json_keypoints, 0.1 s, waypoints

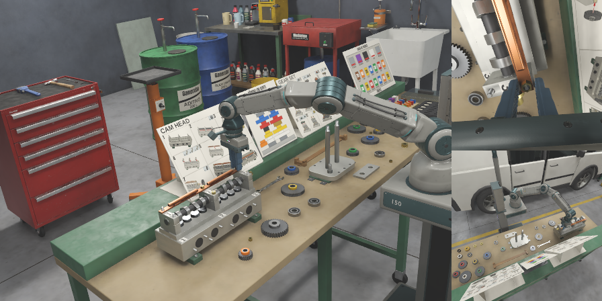R 396 -576 184, 0 0 -100, -16 -99 0, 22. Base. Camera 1463 512 906, -63 -67 -40, -70 71 -9
{"arm": {"points": [396.2, -576.3, 304.4, 399.6, -555.5, 184.4, 393.0, -597.1, 184.4]}, "base": [0.0, 0.0, 0.000]}

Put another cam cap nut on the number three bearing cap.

{"arm": {"points": [344.1, -544.0, 325.3, 347.0, -522.3, 205.5, 340.7, -563.9, 205.2]}}
